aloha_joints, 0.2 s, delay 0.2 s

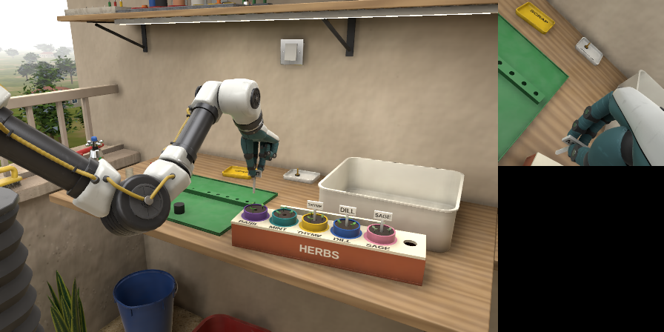R joints 33 33 93 34 -88 1, 554 -420 160, -1 0 -100, 100 1 -1, 0, tips 15 39 124, 24 54 126, 6 54 125, -10 42 56, -22 42 51. Torso joints 402. Base. Camera -286 -814 479, 85 42 -31, 44 -90 -1
[0.570, 0.582, 1.625, 0.586, -1.539, 0.021, 0.00, 0.015, 0.039, 0.124, 0.024, 0.054, 0.126, 0.006, 0.054, 0.125, -0.010, 0.042, 0.056, -0.022, 0.042, 0.051, 0.402, 0.000, 0.000, 0.000]

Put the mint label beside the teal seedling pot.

[0.453, 0.897, 1.592, 0.920, -1.394, -0.021, 0.00, 0.016, 0.047, 0.121, 0.023, 0.049, 0.124, 0.005, 0.051, 0.124, -0.010, 0.042, 0.057, -0.021, 0.041, 0.051, 0.402, 0.000, 0.000, -0.001]
